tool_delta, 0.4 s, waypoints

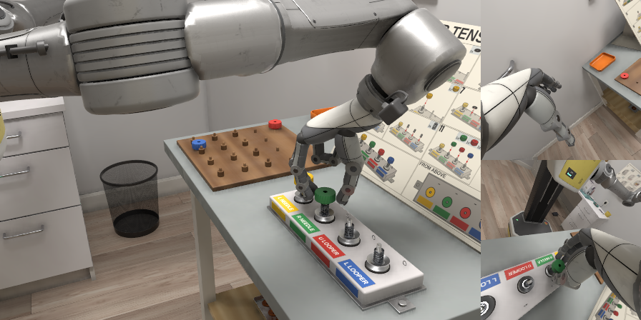R 110 333 617, 1 100 2, -85 0 53, 31, tips 15 27 134, 26 74 136, 7 74 135, -11 43 71. L -96 135 1250, 0 100 0, -97 0 -24, 104, tips 9 10 133, 25 -112 135, 6 -113 135, -11 -113 131. Base. Camera 1222, -2 41 91, 100 4 0

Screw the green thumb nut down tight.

R500500500500503404499t500500500m499500500r500500499 L499500500500500500500 B500500500
